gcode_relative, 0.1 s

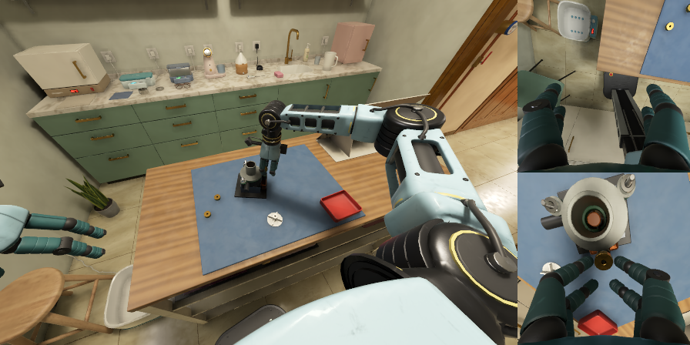R 508 -292 117, 1 0 -100, 72 -69 1, 27, tips 19 -21 131, 19 22 131, -19 16 129, -19 -16 129. L 352 213 296, 0 0 -100, 0 -100 0, 112, tips 19 66 131, 19 -66 131, -19 -66 131, -19 66 131. Base. Head -28 47. Camera 124 -38 584, 60 -33 -73, -47 -88 0

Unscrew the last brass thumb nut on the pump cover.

T1 G91 G1 X-1.1 Y3.1 Z-0.2 A0.0 B0.0 C-10.2 S28.0
